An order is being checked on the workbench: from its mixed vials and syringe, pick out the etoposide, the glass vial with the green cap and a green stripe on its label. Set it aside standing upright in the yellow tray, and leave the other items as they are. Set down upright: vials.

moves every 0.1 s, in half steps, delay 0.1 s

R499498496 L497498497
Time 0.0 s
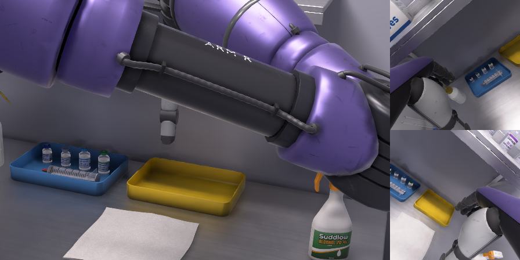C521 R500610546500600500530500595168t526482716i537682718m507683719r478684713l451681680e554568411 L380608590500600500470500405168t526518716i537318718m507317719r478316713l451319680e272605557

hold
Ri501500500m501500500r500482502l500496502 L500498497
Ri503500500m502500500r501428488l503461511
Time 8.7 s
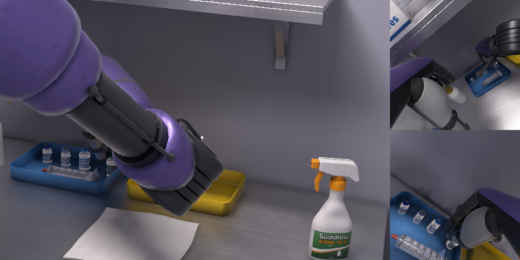C521 R449668631505599515530484594000t526570718i542591719m511591719r483570616l463569605e496609479 L380608590500600500470500405168t526518716i537318718m507317719r478316713l451319680e271605557

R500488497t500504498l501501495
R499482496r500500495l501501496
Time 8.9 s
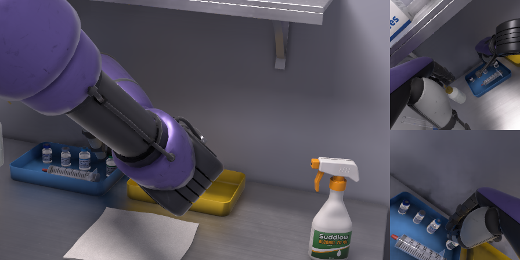C521 R449668631505599515530484594000t526571717i541591719m511590719r483570614l463569603e496609479 L380608590500600500470500405168t526518716i537318718m507317719r478316713l451319680e271605557

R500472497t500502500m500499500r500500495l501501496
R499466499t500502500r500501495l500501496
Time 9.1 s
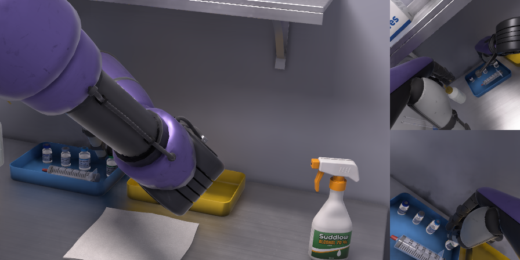C521 R449666631505599515530484594000t526571717i541590719m511590719r483570611l463569600e497608479 L380608590500600500470500405168t526518716i537318718m507317719r478316713l451319680e271605557

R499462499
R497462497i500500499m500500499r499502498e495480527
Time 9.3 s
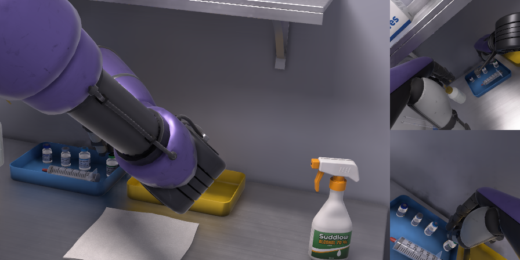C521 R449662631505599515530484594000t526571718i541590719m511590719r483570607l463570597e497608479 L380608590500600500470500405168t526518716i537318718m507317719r478316713l451319680e271605557

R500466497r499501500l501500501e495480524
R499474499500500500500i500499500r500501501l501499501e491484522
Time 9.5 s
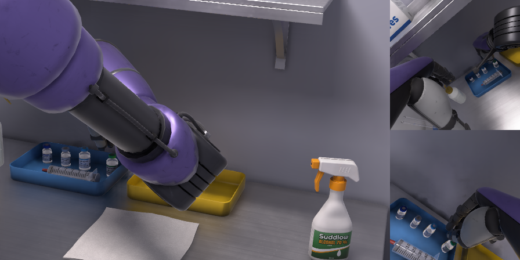C521 R449659631505599515530484594000t526571718i541590719m511590719r483571606l462571596e498606480 L380608590500600500470500405168t526518716i537318718m507317719r478316713l451319680e271605557

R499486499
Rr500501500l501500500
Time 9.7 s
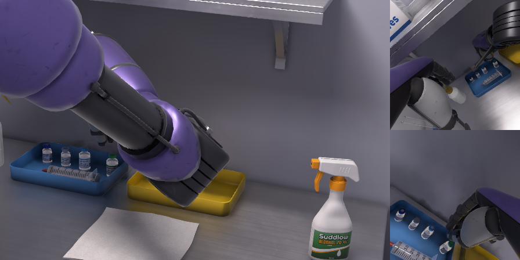C521 R449656631505599516530484594000t526571717i541591719m511591719r482571607l462570596e498605481 L380608590500600500470500405168t526518716i537318718m507317719r478316713l451319680e271604557

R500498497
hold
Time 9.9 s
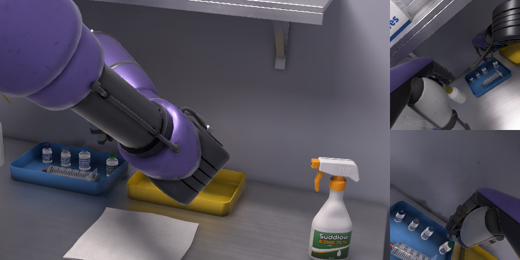C521 R449655631505599515530484594000t526571717i541590719m511591719r483572607l463570597e498605481 L380608590500600500470500405168t526518716i537318718m507317719r478316713l451319680e271604557

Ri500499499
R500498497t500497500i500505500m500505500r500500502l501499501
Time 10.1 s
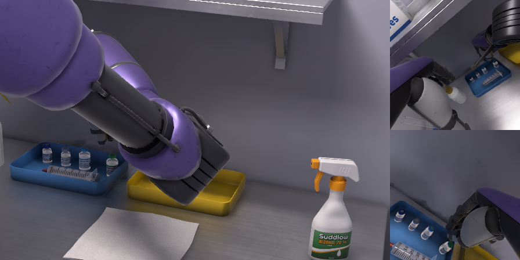C521 R449655631505599515530484594000t526571717i541590719m511591719r483572607l463570597e499605481 L380608590500600500470500405168t526518716i537318718m507317719r478316713l451319680e271605557

R502500496t500498500i500504500m500503500r500498505l500499503
R504504493t500488500i500513500m500513500r500497506
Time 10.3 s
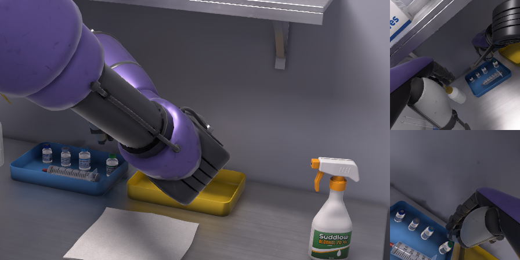C521 R449655631505599515530484594000t526571717i541591719m511592718r483572607l463570597e499605481 L380608590500600500470500405168t526518716i537318718m507317719r478316713l451319680e271604557

R506506492t500495500i500505500m500505501r500498505l500499503
R510508490t500489500i500511500m500511501r500500504l500500503
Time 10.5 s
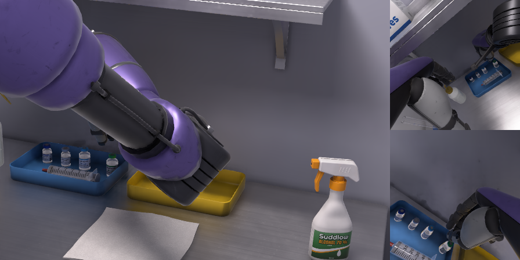C521 R449656631505599515530484594003t526567717i541596719m511597718r483570611l462569599e499605480 L380608590500600500470500405168t526518716i537318718m507317719r478316713l451319680e271604557

R512510489t500496500i500504500m500504500l501500503
R513514488t500492500i500508500m500508500l501500503
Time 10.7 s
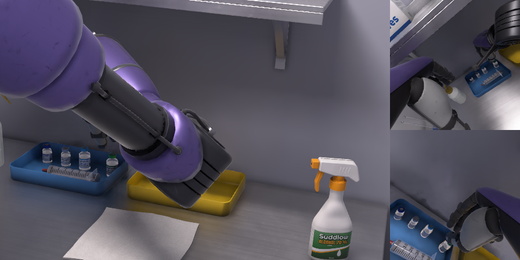C521 R450657630505599515530484594014t526562717i541601719m511602719r483569614l462569601e500605479 L380608590500600500470500405168t526518716i537318718m507317719r478316713l451319680e271604557

R513516488t500497500i500503500m500503500
R512520486t500497500i500503500m500503500
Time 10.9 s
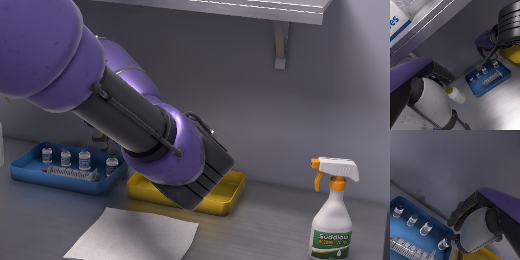C521 R452659629505599515530484594022t526558717i541606719m511606719r483570615l463569603e501606478 L380608590500600500470500405168t526518716i537318718m507317719r478316713l451319680e271605557

R510522488m499500500
R509524489
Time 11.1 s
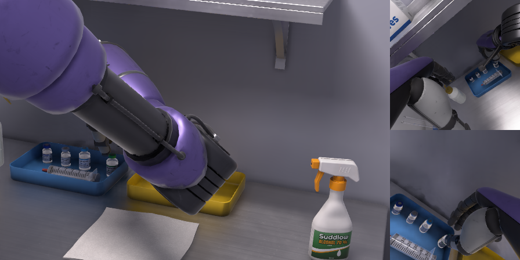C521 R453661628505599515530484594027t526556717i541608719m511609719r483570615l463569604e501607476 L380608590500600500470500405168t526518716i537318718m507317719r478316713l451319680e271605557

R507520493i500501500
R503518494t501503500i500499500m500499500r500501499l500500499
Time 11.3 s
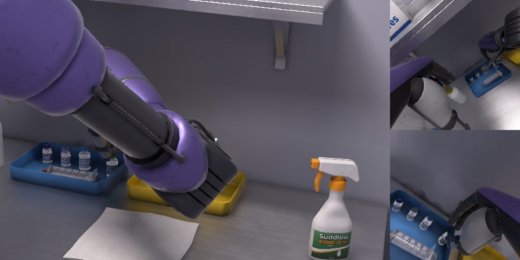C521 R454664627505599515530484594027t526555717i541609719m511609719r483570615l463569604e502608474 L380608590500600500470500405168t526518716i537318718m507317719r478316713l451319680e271605557

R502514496t500502500i500498500m501498500r500501500l500500501
R499510496i500499500m501499500l501500500
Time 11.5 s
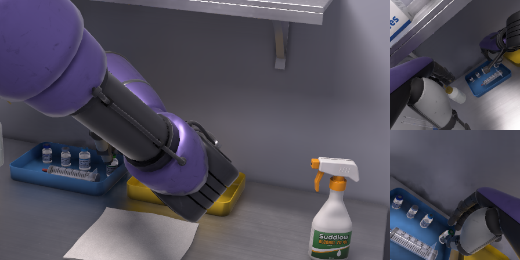C521 R455666627505599515530484594027t526556717i541609719m510609719r483570615l463569604e502609474 L380608590500600500470500405168t526518716i537318718m507317719r478316713l451319680e271605557

R500506497t500504499i500498500m500497499r499501496l501500496
Rt500501500i500501500m500499500r499500500l501500500
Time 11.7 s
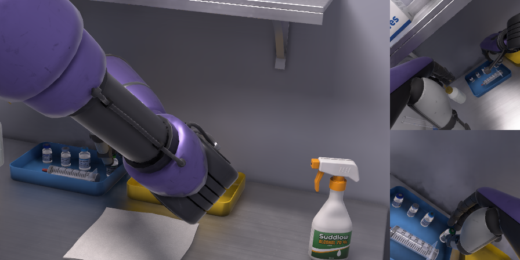C521 R455667627504599515530484594024t526557717i541608719m511607719r483571615l463569604e501609473 L380608590500600500470500405168t526518716i537318718m507317719r478316713l451319680e271604557

Rt500503499i500499499m500498499r500500498l500500499
Rt500501500i500499500m500499500r500501495l500501496
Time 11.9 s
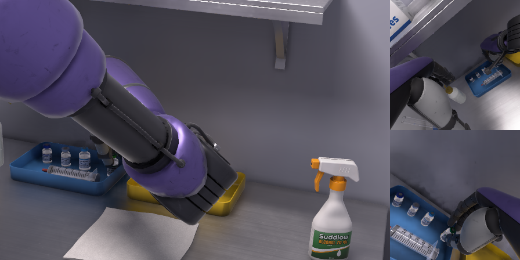C521 R455668626505599515530484594021t526559717i541607719m511606719r482571613l463569602e501609473 L380608590500600500470500405168t526518716i537318718m507317719r478316713l451319680e271604557

Rt500503500i500498500r500500495l501501496
Rt500502500m500499500r500500495l501501496
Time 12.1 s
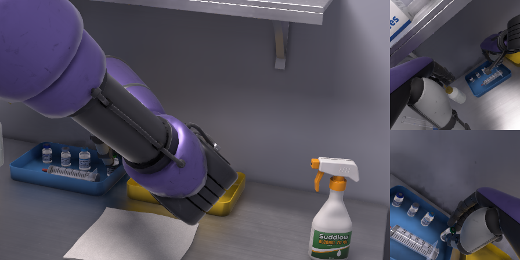C521 R455668626505599515530484594020t526560717i541607719m511605718r483571612l463569601e501609473 L380608590500600500470500405168t526518716i537318718m507317719r478316713l451319680e271604557

Rt500502500i500498500m500498500r500501495l501501496
Rt500502500r500501495l501501496
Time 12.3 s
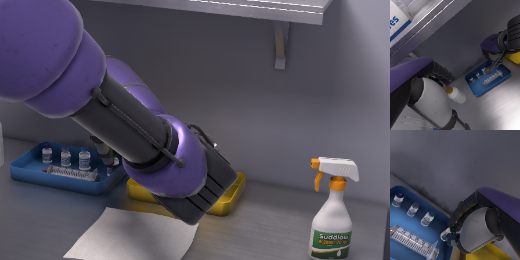C521 R455668626505599515530484594018t527561717i541606719m511605719r483571609l463570598e501609473 L380608590500600500470500405168t526518716i537318718m507317719r478316713l451319680e271604557

Rm500498500r500501495l500501496
Rt500502501i500497501m500496501r500499511l500497509
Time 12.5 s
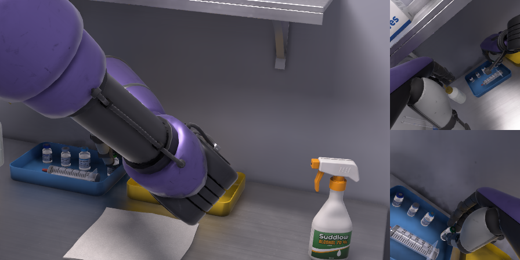C521 R455668627505599515530484594016t527562717i541605719m511603719r483572605l463571595e501609473 L380608590500600500470500405168t526518716i537318718m507317719r478316713l451319680e271604557

hold
Rt500497500i500495500m500501500
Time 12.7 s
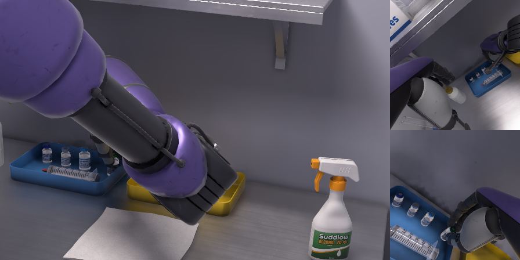C521 R455668627505599515530484594014t527563717i541604719m511602719r483571606l462570596e501609473 L380608590500600500470500405168t526518716i537318718m507317719r478316713l451319680e271604557

Rt500502499i500499499m500499499r499500501
Rt500506498i500498498m500497498r499501495l501501496
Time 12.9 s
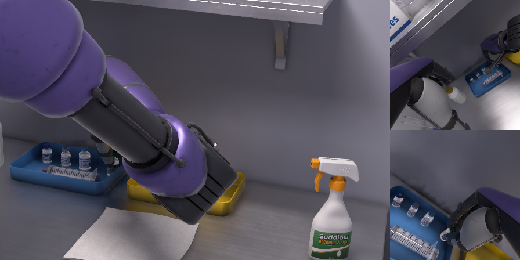C521 R455667627505599515530484594013t527562718i541602720m511601720r483570615l462568604e501609473 L380608590500600500470500405168t526518716i537318718m507317719r478316713l451319680e271604557

Rt500505499i500500499m500498499r500500495
Rt500503499r500500495l501501496
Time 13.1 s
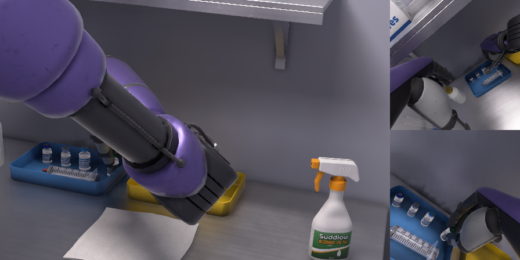C521 R455668627505599515530484594013t526563717i542602719m511601719r482571614l463568603e501609473 L380608590500600500470500405168t526518716i537318718m507317719r478316713l451319680e271605557

R497496497r500501495l501501496
R499494499
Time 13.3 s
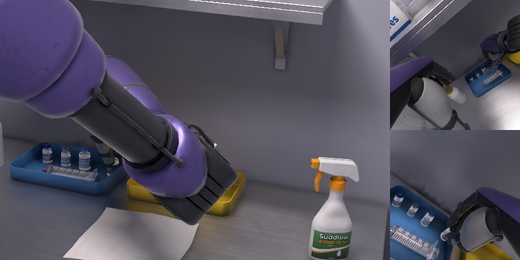C521 R455668626505599515530484594013t526563717i542602719m511602719r483570610l463569600e501609473 L380608590500600500470500405168t526518716i537318718m507317719r478316713l451319680e271605557

R499488499t500503499r500501496l500501497
R500482497m500498499r500502497l500501498e494486522
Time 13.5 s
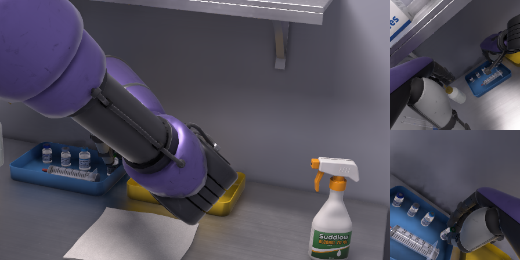C521 R455667626505599515530484594012t526564717i542602719m511601719r483571607l463570597e501609473 L380608590500600500470500405168t526518716i537318718m507317719r478316713l451319680e271605557

R500472497e497484525
R500466497l501500499e494484525
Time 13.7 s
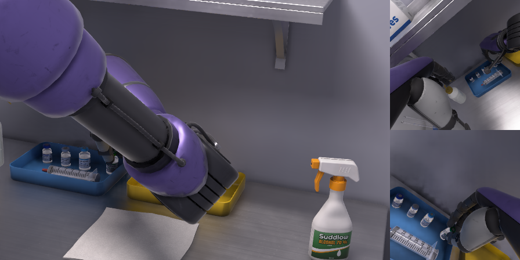C521 R455666627505599516530484594012t526564717i542602719m511601719r483572605l462571595e502609473 L380608590500600500470500405168t526518716i537318718m507317719r478316713l451319680e271604557

R497462497t501503499m500497499r499501498l501500499e492484527
R499458499t501504499i499499500r499501497l501501498e491482528
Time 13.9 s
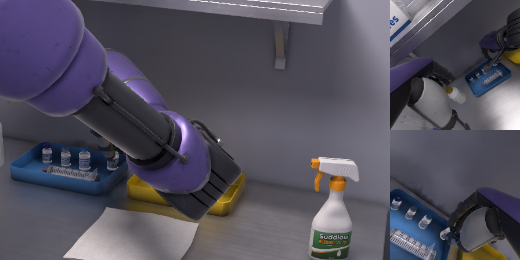C521 R455663626505599516530484594012t526564717i542602719m511601719r483573604l462571595e503608474 L380608590500600500470500405168t526518716i537318718m507317719r478316713l451319680e271605557

R499464499l500501498e491484528
R499474499r500501498l500501498e489486527
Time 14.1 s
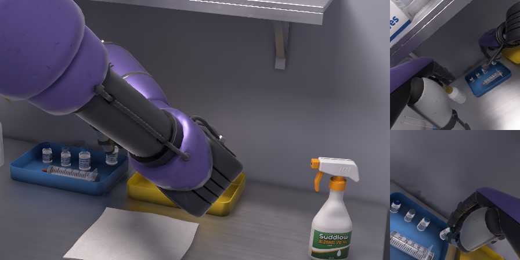C521 R455658626505599516530483594011t527564717i541602719m511601719r482573603l462571594e504606475 L380608590500600500470500405168t526518716i537318718m507317719r478316713l451319680e271605557

R497488497r500501498
Rt500502500i500499500m500498500r500500499l501500500
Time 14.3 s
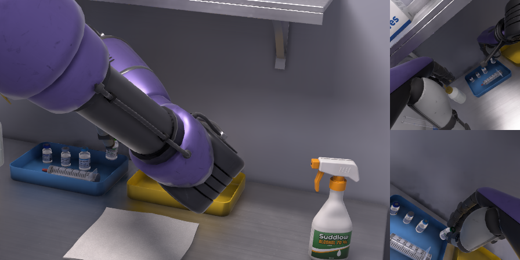C521 R455655626505599516530484594011t527564717i541602719m511601719r482574602l462572592e504605476 L380608590500600500470500405168t526518716i537318718m507317719r478316713l451319680e271605557

Rr500499501l501499501
Rr500499502l501499502
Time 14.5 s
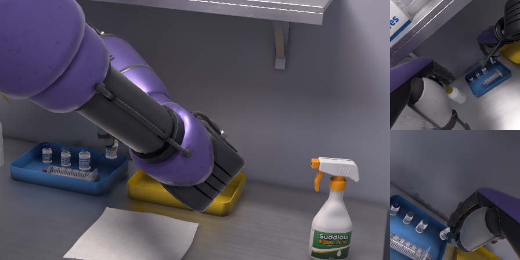C521 R455655626505599515530484594011t527564717i541602719m511601719r483574601l462572592e504605476 L380608590500600500470500405168t526518716i537318718m507317719r478316713l451319680e271605557

R503496497r500500502
R514496492
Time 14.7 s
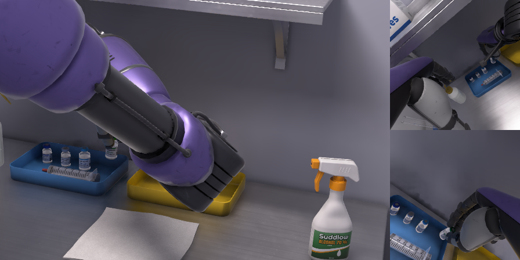C521 R455655626505599515530484594011t527564717i541602719m511600720r483573602l462571593e504605476 L380608590500600500470500405168t526518716i537318718m507317719r478316713l451319680e271605557

R531496487
R554496479
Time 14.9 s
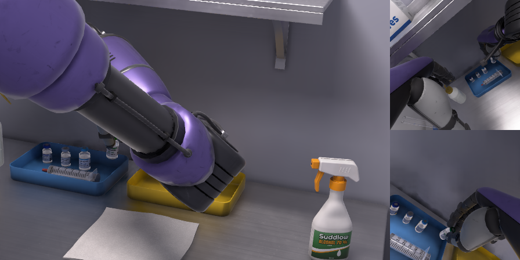C521 R456655626505599515530484594011t527564717i541602719m511600720r483573603l462571594e505605475 L380608590500600500470500405168t526518716i537318718m507317719r478316713l451319680e271605557

R576494472
R590496467499502501500e545482471
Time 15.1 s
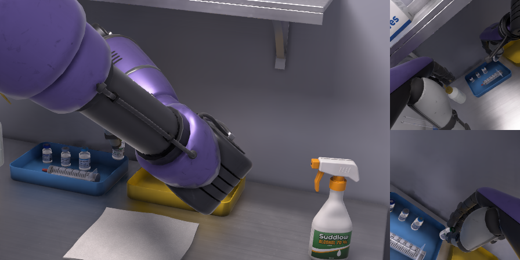C521 R461655624505599515530484594011t527564717i541602719m511600720r483573603l462571594e508605472 L380608590500600500470500405168t526518716i537318718m507317719r478316713l451319680e271605557

R596496464t500504499i500498499m499497498e547478469
R596500461r500500499l501500499e543480464
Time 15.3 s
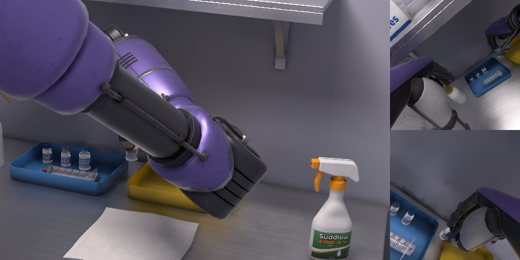C521 R471654621505599515530484594011t527564717i541602719m511600720r483573603l462571594e514603467 L380608590500600500470500405168t526518716i537318718m507317719r478316713l451319680e271605557

R592504460t500505499r500501498e539484463
R583514462m500498499l501501498
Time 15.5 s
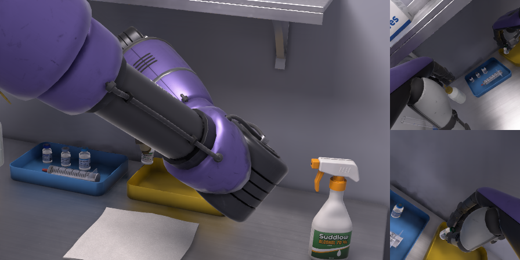C521 R481654617505599515530484594011t527564717i541602719m511600719r483573603l462571594e520601461 L380608590500600500470500405168t526518716i537318718m507317719r478316713l451319680e271605557

R570524466r499501498
R546536476499500499500
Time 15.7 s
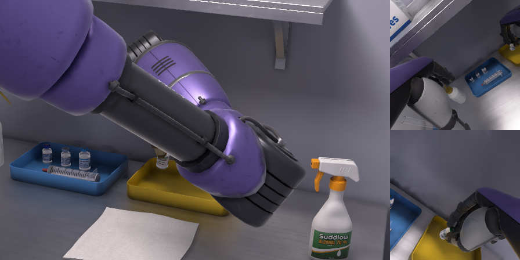C521 R490656613505599515530484594010t527564717i542602719m510600719r483574602l462572592e525600455 L380608590500600500470500405168t526518716i537318718m507317719r478316713l451319680e271605557

R526542484
R509540492
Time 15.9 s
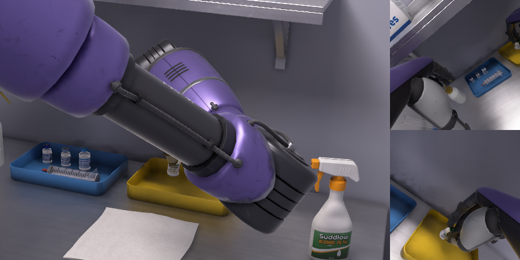C521 R496660611504599515530484594010t527565717i542602719m511600719r482574601l462572592e528600451 L380608590500600500470500405168t526518716i537318718m507317719r478316713l451319680e271605557

R502530496
R500520497
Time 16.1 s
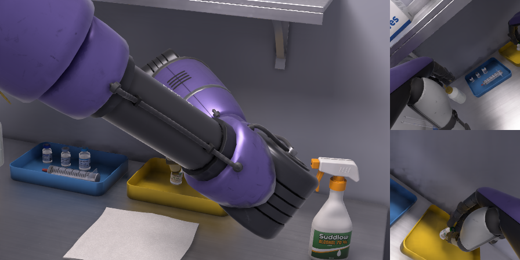C521 R497664610504599515530485594010t527565717i542602719m511600719r482574601l462572592e527601449 L380608590500600500470500405168t526518716i537318718m507317719r478316713l451319680e271605557

R500512497
hold
